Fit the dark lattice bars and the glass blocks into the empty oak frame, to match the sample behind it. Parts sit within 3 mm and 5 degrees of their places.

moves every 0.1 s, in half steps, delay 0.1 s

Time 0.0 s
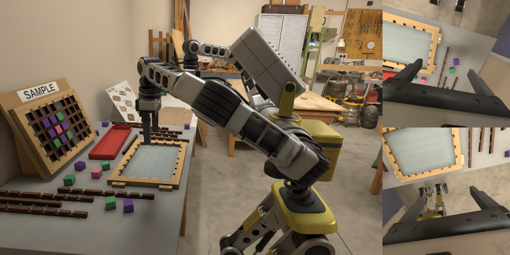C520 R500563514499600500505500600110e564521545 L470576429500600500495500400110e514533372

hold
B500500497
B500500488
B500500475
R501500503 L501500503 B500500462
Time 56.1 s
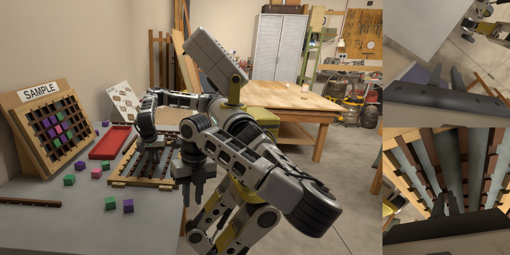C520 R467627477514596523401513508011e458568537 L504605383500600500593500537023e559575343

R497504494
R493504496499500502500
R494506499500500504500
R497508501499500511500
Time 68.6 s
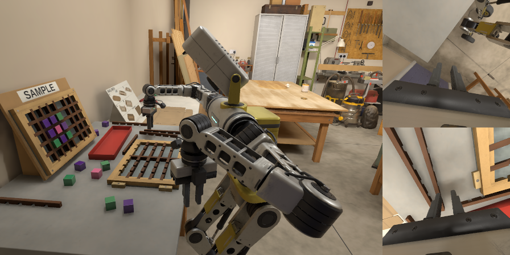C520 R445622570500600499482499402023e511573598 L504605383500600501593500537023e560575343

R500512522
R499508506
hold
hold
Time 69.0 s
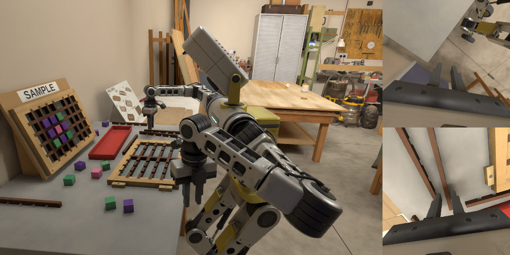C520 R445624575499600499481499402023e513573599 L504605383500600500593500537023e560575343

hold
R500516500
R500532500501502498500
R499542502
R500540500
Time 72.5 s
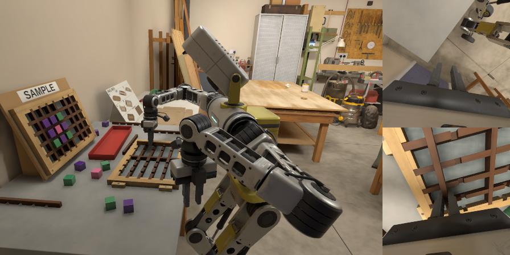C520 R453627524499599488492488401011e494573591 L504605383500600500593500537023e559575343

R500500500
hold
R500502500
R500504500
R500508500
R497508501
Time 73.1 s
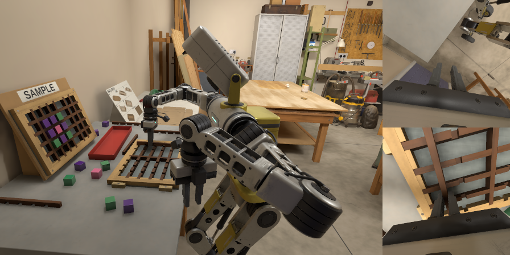C520 R453628524499599488492488401011e494573591 L504605383500600500593500537023e559575343

R495506502
R496504503
R497504505
R497506505510498503500
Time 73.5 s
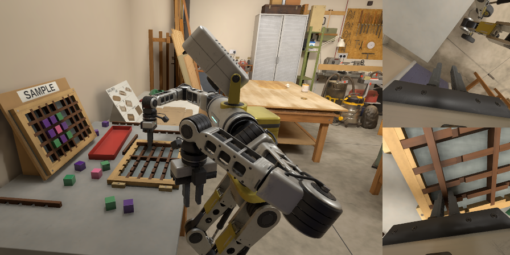C520 R452629524500599488492488401011e493573591 L504605383500600500593500537023e559575343

R498508504520500501500
R498510504518502500500
R498512504512500499500
R499512502507500499500
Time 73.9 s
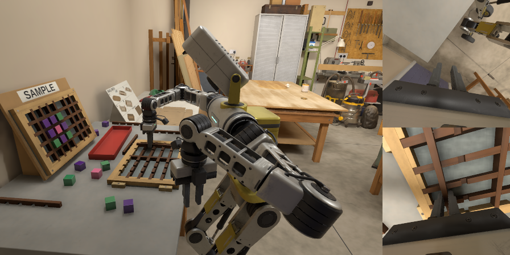C520 R452630525500600498493498400011e490573588 L504605383500600501593500537023e559575343

R501514503
R502512501
R502510501
hold
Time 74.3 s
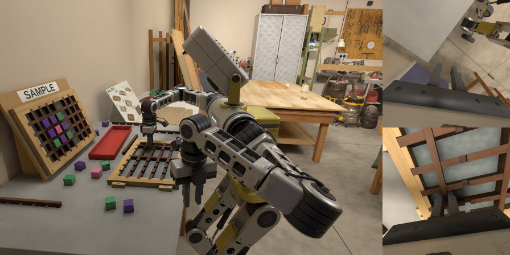C520 R452633525500600500493500400011e488574587 L504605383500600500593500537023e559575343

hold
R500500500
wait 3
R500500500500500500512
hold
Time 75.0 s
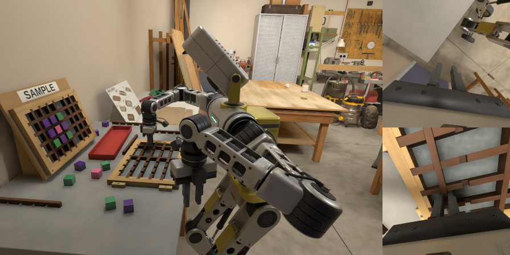C520 R452633525500600500493500400014e488574587 L504605383500600500593500537023e559575343

hold
hold
R500494500
R500478500
R501460507
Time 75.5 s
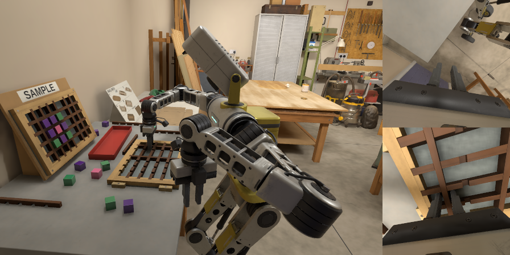C520 R452632525500600500493500400023e488574587 L504605383500600500593500537023e559575343

R501444521
R498444546
R496466581
R496488611
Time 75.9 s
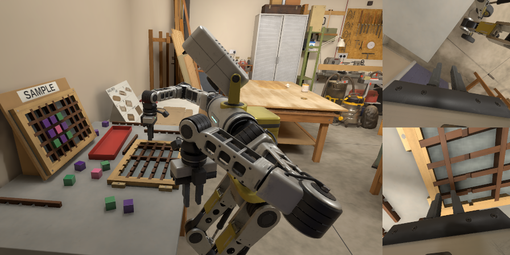C520 R452621532500600500493500400023e492571590 L504605383500600501593500537023e559575343

R499500628
R498502634
R496500638
R497504631500498500500
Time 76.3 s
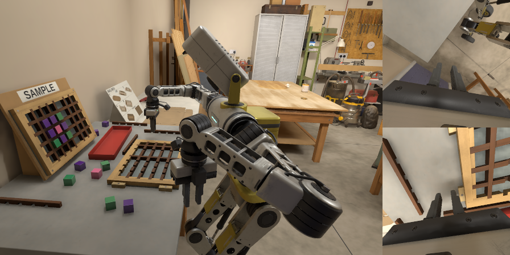C520 R451621559500600500493500400023e510572598 L504605383500600501593500537023e559575343

R497512618
R497516593
R499516558
R499514529
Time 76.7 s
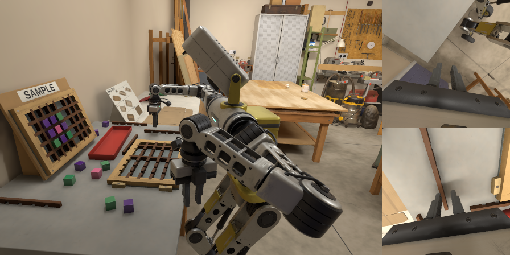C520 R451623582500600499493499400023e520573601 L504605383500600500593500537023e559575343

hold
R499504502
hold
hold
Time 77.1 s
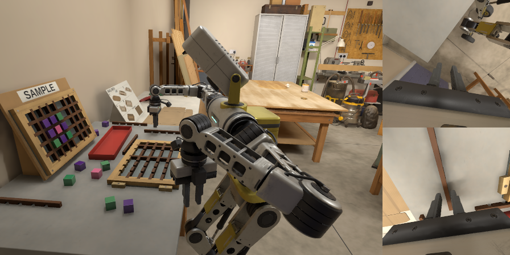C520 R451625584500600500494500400023e521573601 L504605383500600500593500537023e559575343

hold
R501516498
R501532498
R500540500
R500538500
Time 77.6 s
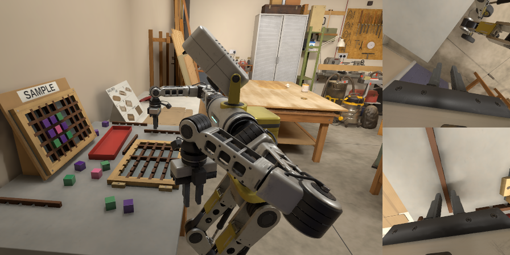C520 R451628584500600500494500400023e521573601 L504605383500600500593500537023e559575343

R500528500
R500516500
hold
hold
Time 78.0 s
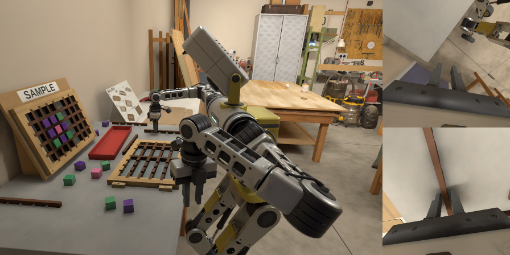C520 R451634584500600500494500400023e521573601 L504605383500600500593500537023e559575343

R500500500502500501477
hold
hold
hold
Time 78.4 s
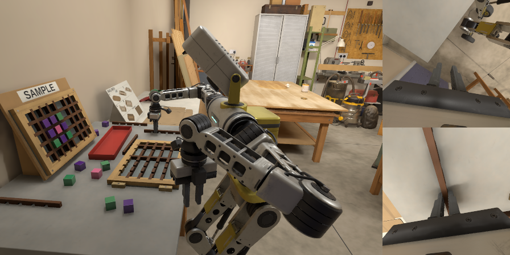C520 R451634584500600501494501400011e521573601 L504605383500600500593500537023e559575343

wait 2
R500482500
R499462497
R500440487
R501432467
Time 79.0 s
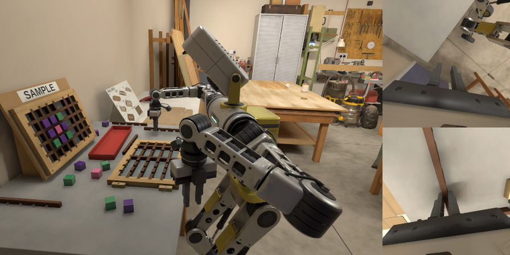C520 R451629583499600501494501400011e521573601 L504605383500600500593500537023e559575343

R501452433
R502480402
R500496378498500499500
R501500368496502498500
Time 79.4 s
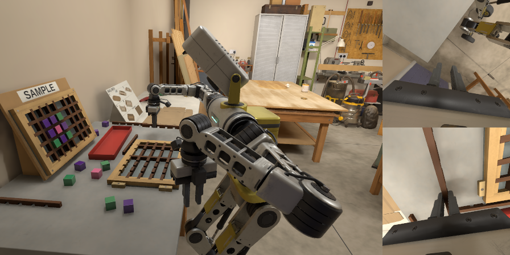C520 R451620564499600501493501400011e514573599 L504605383500600500593500537023e559575343

R503502364494502499500e429492476 Le498500499
R503502364491500500500e427488471
R500498365488500501500e422490464
R502502366488500501500e420498458
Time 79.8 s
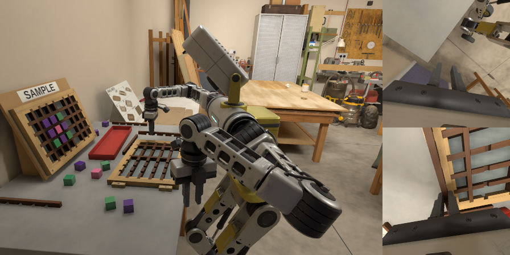C520 R452621535500600495493495400011e498571593 L504605383500600500593500537023e559575343

R501514381488500501500e428500456
R503526403490500502500e443506462
R502528440e463508472
R500524470e482506486
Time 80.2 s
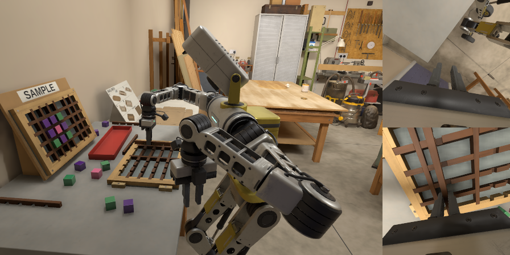C520 R452624515499599490493490401011e487571586 L504605383500600500593500537023e559575343

R498516490
R499508497498500499500
R500504500
R499504502
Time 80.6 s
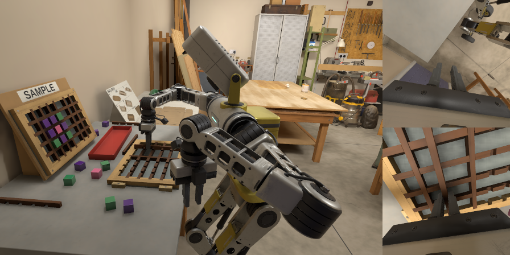C520 R452627513499599489493489401011e484572584 L504605383500600500593500537023e559575343

hold
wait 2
R500502500
R499506502499502502500
R499508502
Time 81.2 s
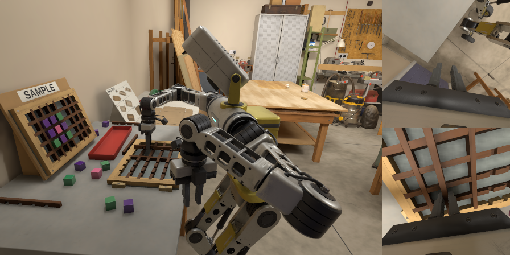C520 R452628513499599488493488401011e484573584 L504605383500600500593500537023e559575343

R496506503
R495504502
R495502504
R497504505505500503500
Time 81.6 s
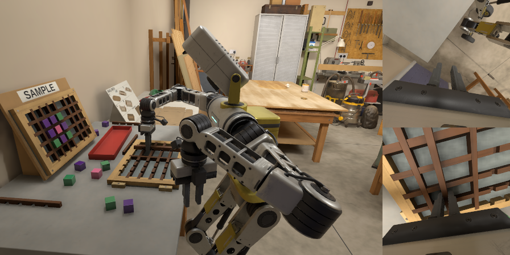C520 R452629513500599488492488401011e485573585 L504605383500600500593500537023e559575343

R497508505515500501500
R498510504519502499500
R498512504514502498500
R498512504509502500500
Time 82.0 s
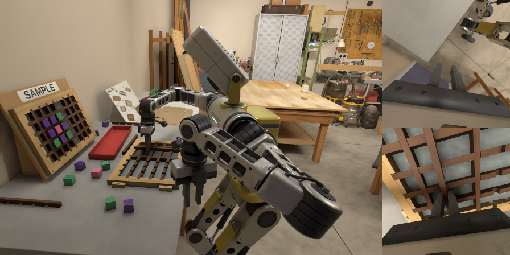C520 R452630513499600497493497400011e481573581 L504605383500600501593500537023e559575343

R498512504
R501512503
R501512503
R501510503
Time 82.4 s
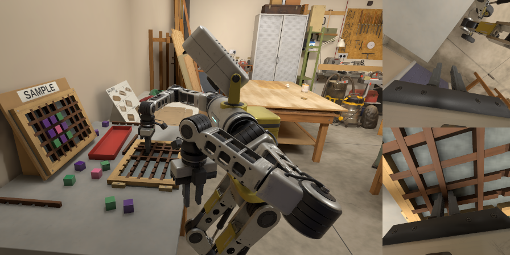C520 R452632513499600499493499400011e480574581 L504605383500600500593500537023e559575343

hold
hold
R500500500500500500500
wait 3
R500500500500500500512
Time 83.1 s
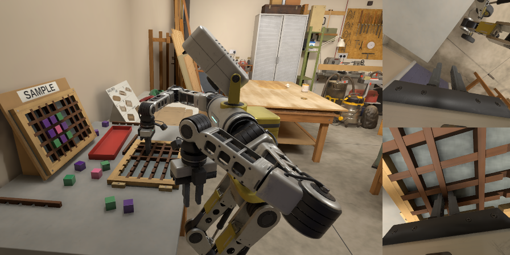C520 R452633513500600499493499400011e480574580 L504605383500600500593500537023e559575343

hold
hold
R499488502
R499470502502502501500
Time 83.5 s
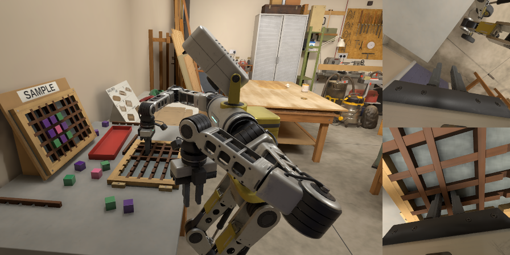C520 R452633513500600499493499400023e480574580 L504605383500600500593500537023e559575343

R496450507502508501500
R491438513500518500500
R478450529500538500500
R465478545500558500500
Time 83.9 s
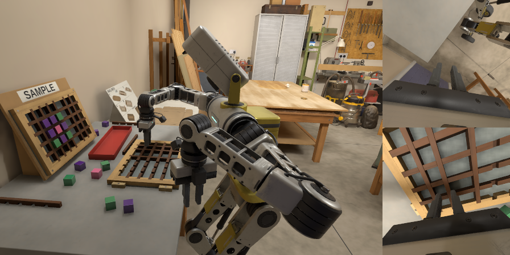C520 R450622516499600500483499401023e481571581 L504605383500600500593500537023e559575343

R455496556500574500500
R452502563500582500500
R451502564500584500500e518496514
R451500564502584501500e511492508
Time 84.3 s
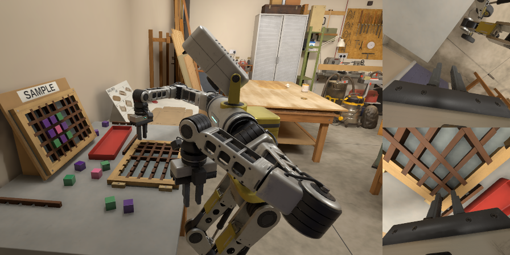C520 R441621528499600500434499425023e485571585 L504605383500600500593500537023e559575343

R451500564502584501500
R451500564500584500500
R453508559500576500500
R460516551502566501500
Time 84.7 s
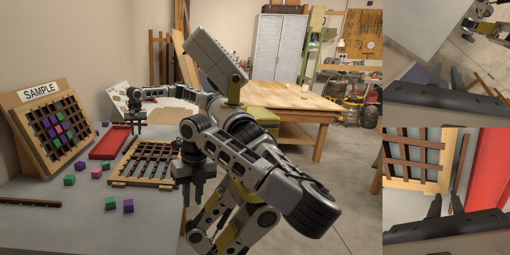C520 R430621542500600500402500478023e487570586 L504605383500600500593500537023e559575343

R474518534502546501500
R486514518500524500500
R494510508500510500500
hold
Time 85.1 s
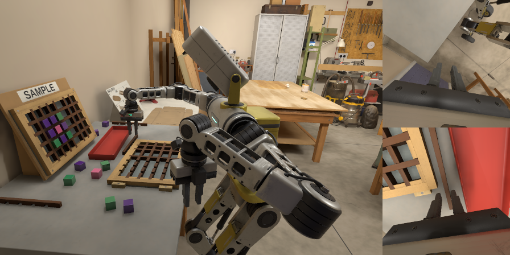C520 R425624548500600500400500508023e486572586 L504605383500600500593500537023e559575343

R500502500
hold
hold
R501516498500498500500
R501532498
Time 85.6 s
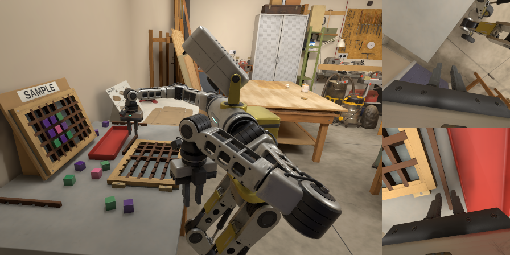C520 R425624548500600500400500508023e487572586 L504605383500600500593500537023e559575343

R500542500
R500540500
R500528500
R500514500
